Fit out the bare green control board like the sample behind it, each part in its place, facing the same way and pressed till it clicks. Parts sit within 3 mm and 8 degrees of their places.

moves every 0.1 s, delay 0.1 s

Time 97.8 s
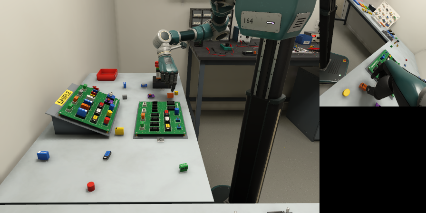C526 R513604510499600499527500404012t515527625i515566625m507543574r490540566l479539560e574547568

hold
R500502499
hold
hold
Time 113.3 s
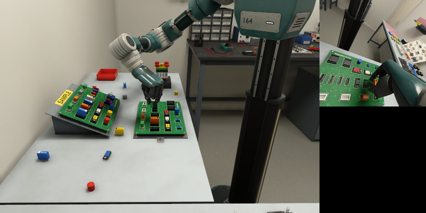C526 R492596458499600499594501467001t515534624i516556625m506545563r490543556l478542551e502553535

R485509550500481500500e495471525
R486516544501483500500e496475519
R490519534501487500500
R495517520501492500500
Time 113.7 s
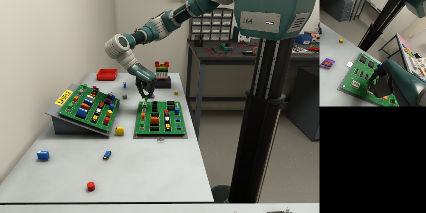C526 R486600478499600499600500493001t515534624i516556625m506545563r490543556l478542551e501542545

R499511509
R500505503500499500500
R501501501
hold
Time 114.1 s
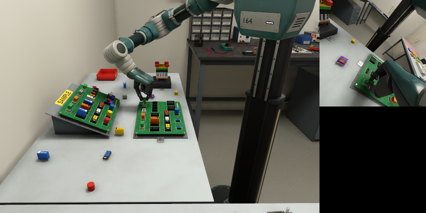C526 R484605484500600500600500501001t515534624i516556625m506545563r490543556l478542551e501542546

hold
R502499498500502500500
R502499497500504500500t503514495i502486495
R502501498
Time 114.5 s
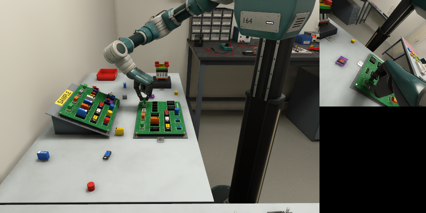C526 R484605484500600500600500499001t515534624i516556625m506545563r490543556l478542551e501542546

R502503499
R502503500
R501503500
hold
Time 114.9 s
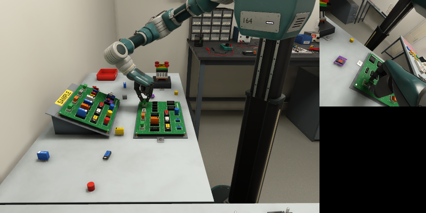C526 R484606484500600500600500497001t516535624i516556626m506545562r490543556l478542551e502542546

hold
hold
R502504500t503525489i505473487m500500502r500500501l500500501
R502508500t506540478i509460474
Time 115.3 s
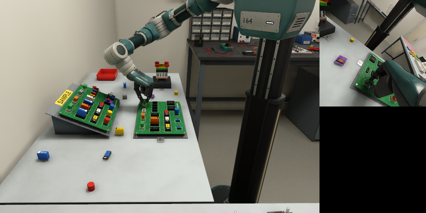C526 R484607484500600500600500497001t516535624i516556626m506545563r490543556l478542551e502542546

R502510500t507546471i511455466m500500501
R502512500m500500499
R502514500r499500499l500500499
R503515500
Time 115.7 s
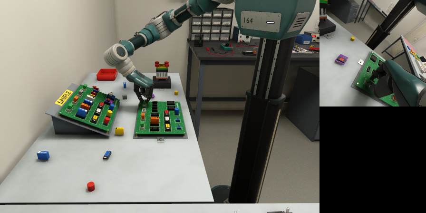C526 R484608484500600499600500497000t516537623i516557625m506545564r490543557l478542552e502543546

R504515500501500500500
R504514500
R504508500
R504502500
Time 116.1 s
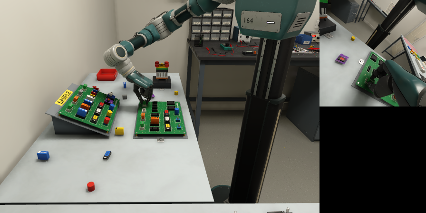C526 R483609484499600500600501497000t516538622i516558625m507545563r489543556l478542551e502543545

R504498500
R504496500
R505496500
hold
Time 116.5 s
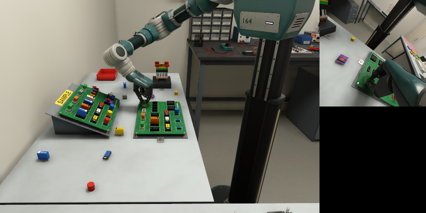C526 R483608484500600500600500497000t516538623i516558625m507545563r489543556l478542551e502543546

R504496499
hold
Rt505534481i508462478
R504497500t501513495i502486495
Rt500499500i500501500
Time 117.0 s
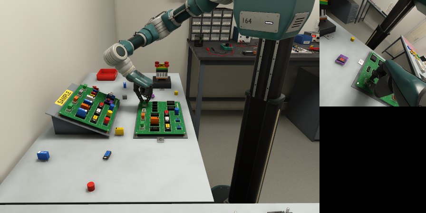C526 R484608484500600500600500497000t516537623i516557625m507545563r489543556l478542551e502543546

Ri500502500
R503497499t500500499i500503500
R502494499t500501499i499503500
R502491500t500496499i499506500m500500502r500499501l500499501
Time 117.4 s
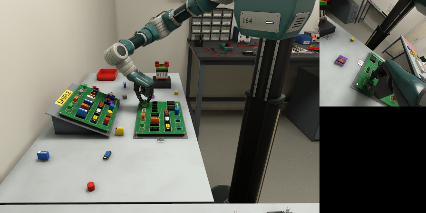C526 R484607484500600500600500497004t515533623i516560625m507545563r489543556l478542551e502543546

R502488503t500490500i499510500r501497503l500500503
R502488507500499500500t500490501i500508500m500499507r500498506l500499504
R504492519500497500500t500494501m500499504r500499504l502497504
R507497532500494500500m500498505r500500503l501498504
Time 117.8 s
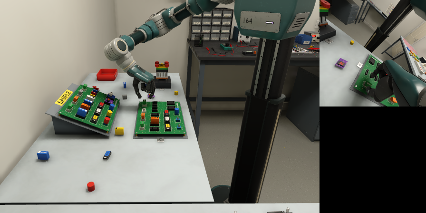C526 R485603485500600500600500498018t515524624i515569625m507544568r490540560l478541555e502540548

R509500542500493500500m500499504r500500502l500500503
R510502547500492500500m500500505r500500502l500501503
R510507546500492500500m500500502r500500502l501500502
R510512541500492500500m500501501r500500502
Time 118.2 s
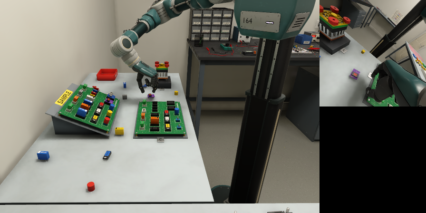C526 R488603503500600500600500509018t515523624i515570625m507543573r490540563l478540559e503526557

R507513528500495500500m500501501r500500502
R504511517500497500500
R502506507
hold
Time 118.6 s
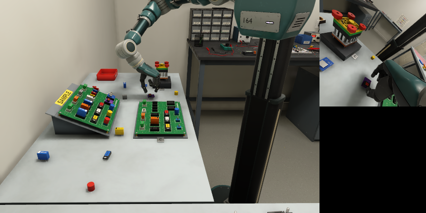C526 R490608514500600500599500516019t515523624i515570625m507544574r490540566l479539559e503515561

hold
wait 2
R501501499t500496500i500504500
R501502499t500494500i500506500
R502503499
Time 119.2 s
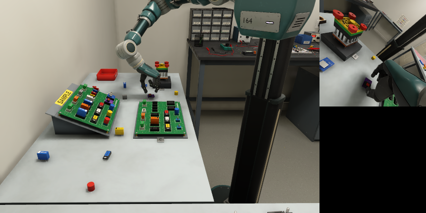C526 R490609514500600500599500516020t515522624i515571625m507544574r490540566l479539559e503515561

R502503500
R502506500
R501509500
R501510499
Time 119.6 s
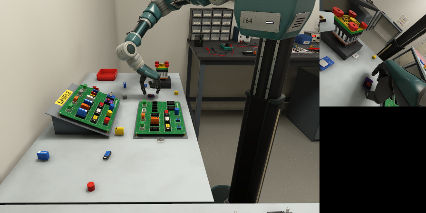C526 R490610514500600500599500515028t515517624i515576625m507544574r490540566l479539559e504518561

R501508500
R501505499
R501503500
R501502500
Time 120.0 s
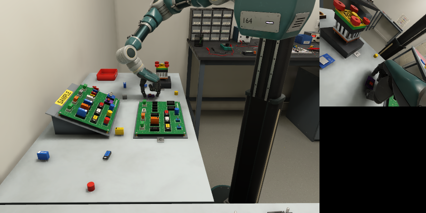C526 R490614514500600500599500515028t515517624i515576625m507544574r490540566l479539559e505522560

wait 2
Rt500505500i500496500
hold
Ri500496500
Rt500504500i500496500
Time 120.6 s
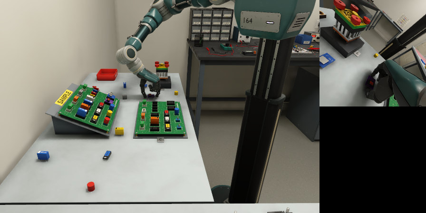C526 R490614514500600500599500515024t515519624i515574625m507544574r490540566l479539559e505522560

Ri500496500
Rt500503500i500496500
Rt500504500i500495500
Ri500495500
Rt500504500i500495500
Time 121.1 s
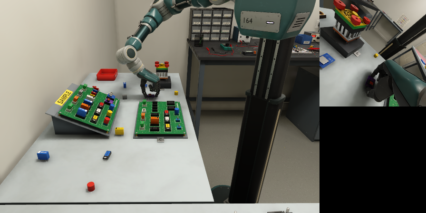C526 R490614514500600500599500515019t515523624i515571625m507544574r490540566l479539559e505522560

R501501499t500504500i500494500
Rt500502500i500496499
Rt501504499i501493498m500500497r500501498l500500498
R501499499r500500497
R501494500t500506499i501492499m500500497r500500497l500500497
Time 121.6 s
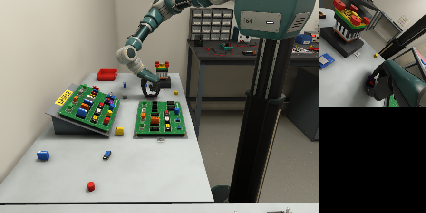C526 R490614514500600500599500515016t515525624i515569625m507544574r490540565l479539559e505522560

R502486498i501493499m500500497r500500497
R504478494500501500500t500507499m500500497l501501498
R510474485500502500500
R517473473500503500500m500500497r500501498l500501498
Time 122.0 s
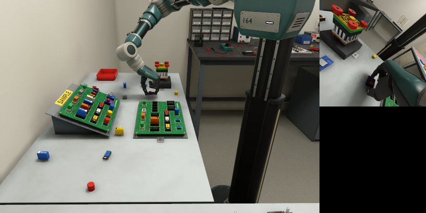C526 R490609513500600500599500515016t515525624i515568626m507544569r490540561l479539556e504517561

R523476463500504500500
R526481457500505500500
R527490455500505500500
R527500454500505500500
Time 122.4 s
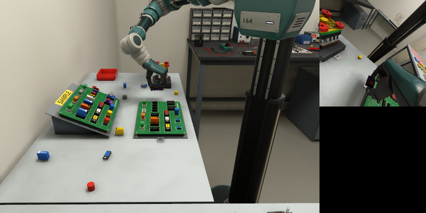C526 R498600499499600500600501510016t515525624i515568626m507544566r490541559l478541554e503519560

R527509455500505500500
R526516458499504500500
R521518467499503500500
R513516479
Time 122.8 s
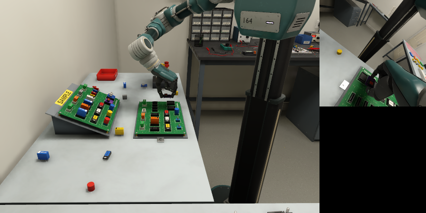C526 R509602481499600500600501503016t515525624i515568626m507544566r490541559l478540554e505540552

R507511490500502500500
R503505497500501500500
R502501500
hold
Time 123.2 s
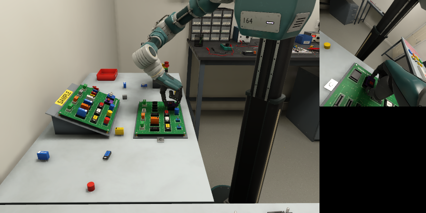C526 R512607475500600500600500501016t515525624i515568626m507544566r490541559l478540554e507547548

hold
R501500499500501500500
R501501499500502500500
R501502499500502500500
hold
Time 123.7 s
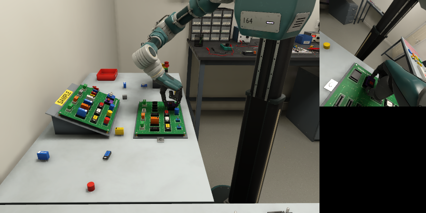C526 R512607475500600500600500499016t515525624i515568626m507544566r490541559l478540554e507547548

R502501500
R502501500
hold
R501500500
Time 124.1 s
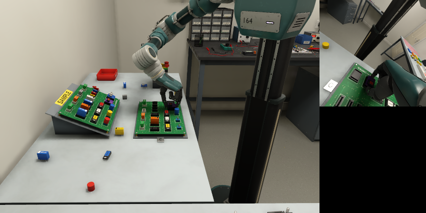C526 R512608475500600500600500499016t515525624i515568626m507544566r490541559l478540554e507547548

R501500500
hold
Rt500505499i500496499
Rt500502500i500499500
Rt500499500i500501500
Rt500499500
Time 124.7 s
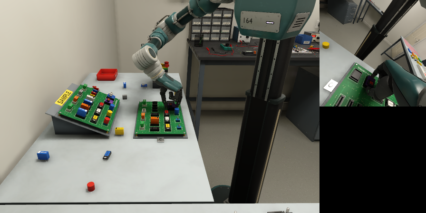C526 R512608475500600500600500499016t515525624i515568626m507544566r490541559l478540554e507547548

Rt500498500i500502500
Rt500497500i500502500
Rt500496500i500505500m500500501r500500501l500500501
Rt500497500m500500504r500499503l500499502
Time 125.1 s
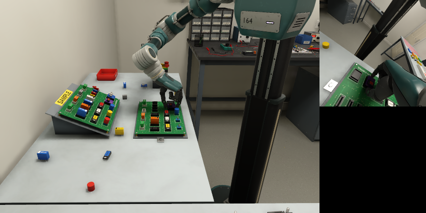C526 R512608475500600500600500499021t515521625i515571626m507544566r490541559l478540554e507547548

Ri500502500m500500506r500499504l500499504
Rm499500505r500500504l501499504
R501499500m499500503r500500502
R501496500m500500502r500500502
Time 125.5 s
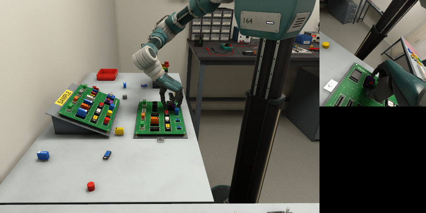C526 R512608475500600500600500499024t515519625i515574626m506544572r490540564l479539558e507547548

R501492500l500500501
R502490500m500500501
R502490500r500500501
hold
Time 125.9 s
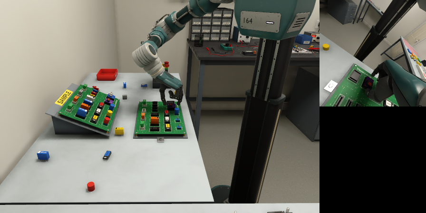C526 R512605475500600500600500499024t515519625i515574626m506543574r490540565l479539559e507546548

R501497499
hold
hold
Rt500504500i500496500
Rt500506500i500494500
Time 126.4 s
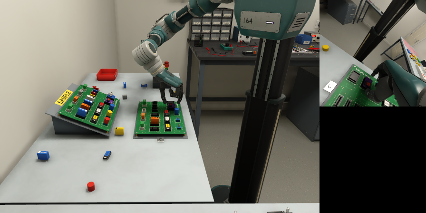C526 R512604475500600500600500499024t515519625i515574626m506543574r490540566l479539560e506545548

Ri500493500
Rt500505500i500493500
Rt500505500i500493500
Rt500505500i500493500
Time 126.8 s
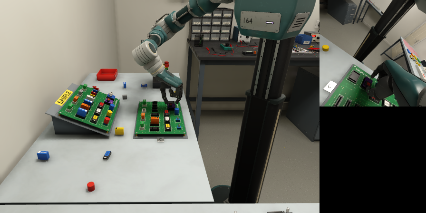C526 R512604475500600500600500499014t515525625i515567626m506543574r490540566l479539560e506545548

Rt500505500i500493500
Rt500505500i501493500
Rt500505500i501493500
Rt500505500i501493499
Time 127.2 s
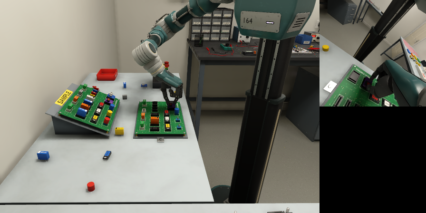C526 R512604475500600500600500499004t515532625i516558626m506543574r490540566l479539560e506545548

Rt500505500
Rt500506500
Rt500506500i500499500
R500500500t500503499
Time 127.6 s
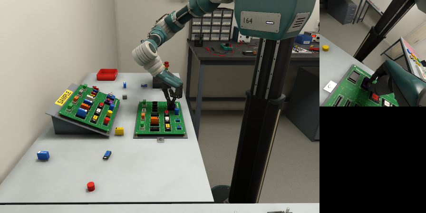C526 R512604475500600500600500499000t515538625i517551625m506543574r490540566l479539560e506545548

Rt501509497i502491497m500500499r500500499l500500499
R500501500t502518493i504481492m500500497r500500497l500500497
R501503500t501511496i502489496l501500497
R501504500t501504499i501496499m500500497r500500497l501501497
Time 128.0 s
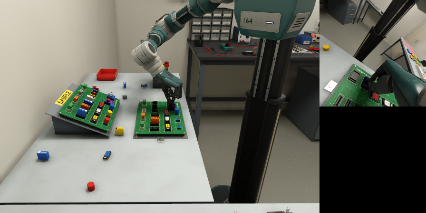C526 R512605475500600500600500499000t515540624i517550625m506544573r490540565l478539558e506546548

R502503500i501497499m500500497r500500497l501501498
Rm500500497l500501498
R502501500t501504498r500501498
hold
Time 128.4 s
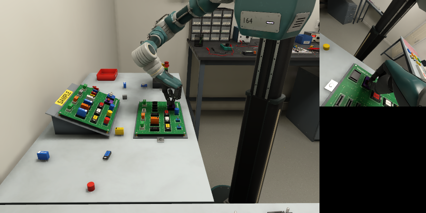C526 R512606475500600500600500498000t515540625i517551626m506544568r490540561l479540555e506546548

Rt501507497i501493497r499501500
Rm500500501r499500501l500499501
hold
R501500500i501493498m500500502r500500501l500500501
Rt501508498r500500501
R501500501l501500501
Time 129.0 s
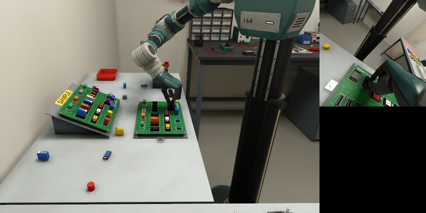C526 R511606475500600500600500499000t514540624i517551625m506543569r490541561l478540555e507546548

hold
R501500501t502509497i501492497
Rt502510497i501491497
Rt502511496i501490496m500500499l500500499
Rt502512496i501489495r500501499
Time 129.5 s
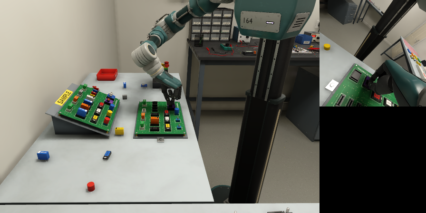C526 R511606475500600500600500499000t514540624i518550625m506544570r490541562l479540556e507546548

Rt501508498i500495498
Rt502510498m500500501r500500501l500500501
Rt502509498
Rt503518494i503483493m500500499r500500499l501500500
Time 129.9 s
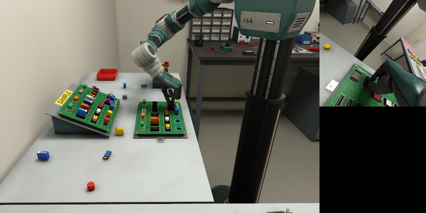C526 R511606476500600500600500499000t514540625i517550625m506543569r490541562l478540556e507546548

R502499499t503519493i503481492m500500498l501500498
R502498499t503520492i503480491m500500497r500501497l500501498
R502499499t504521492i503480491l500501498
R502501499t504521491m500501498r500501498
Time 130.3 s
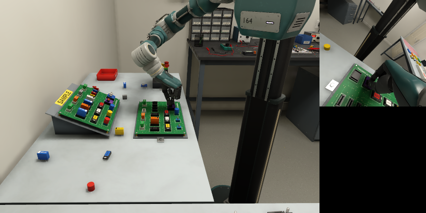C526 R511606475500600500600500499000t513541625i519549625m506544568r490541560l479540555e506546548

R502504499t504517494i502485493
R502507499t504511496i502491496m501500500r499500500
R502510500t503509497i501493497m500499502r500499501l500499501
R502512500m500499503r500499502l500499502
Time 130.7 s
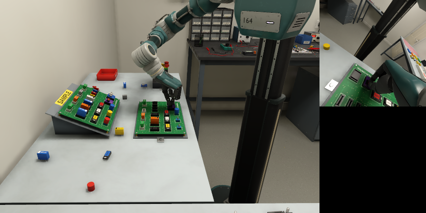C526 R511606475500600500600500499000t512540625i517549625m506544566r490542559l478541553e507546548

R502514501t503511497i501491497
R501516500t504513496i502490496l501500501
Rt504514496i502489496
Rt504515495i502488495m500500499
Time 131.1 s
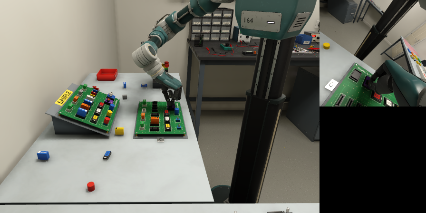C526 R511607475499600499600501499000t513540625i518548625m506543569r490541561l478540555e507546548

R501511501
R502506501t503517494i501486494r500500499l500500499
R501503502t502518493i499485493m500501499
R502500501t503519493i501484493r500501499
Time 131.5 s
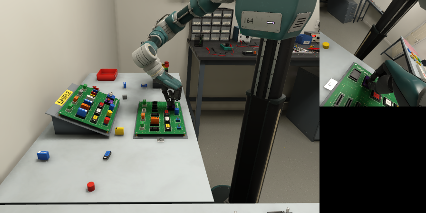C526 R511607475499600499600501498000t514540625i520548625m506543568r490541561l479540555e507546548

R502500500t504520493i502483492m500500499r500501499l500501499
Rt505521492i503481491m500500499
Rt505523491r500500499
Rt505524490i504480490m500500499r500500499l501500499
Rt505525490i504479490m500500498
Rt506526489i505478489r500501499l500500499e510511500
